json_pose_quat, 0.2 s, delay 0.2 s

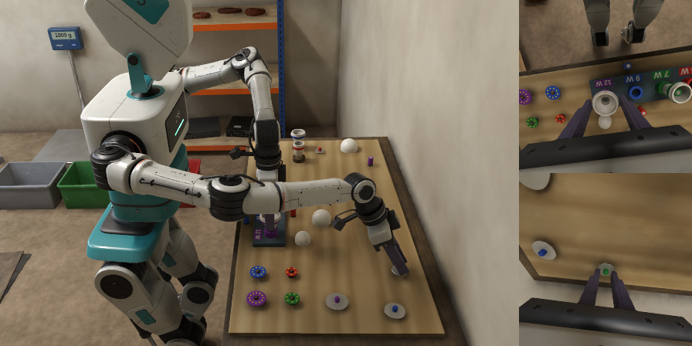R 745 -238 38, 47 0 -88, 0 100 0, 26. L 406 -122 88, 0 0 -100, -6 100 0, 65. Base. Camera 518 -1183 900, -11 84 -53, 99 10 -4
{"right": {"position": [0.745, -0.238, 0.038], "rotation": [0.242, -0.001, 0.970, -0.001], "gripper": 0.026}, "left": {"position": [0.406, -0.122, 0.088], "rotation": [0.001, -0.031, 1.000, 0.001], "gripper": 0.065}, "base": [0.000, 0.000, 0.000]}

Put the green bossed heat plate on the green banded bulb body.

{"right": {"gripper": 0.008}, "left": {"position": [0.405, -0.122, 0.090], "gripper": 0.074}}
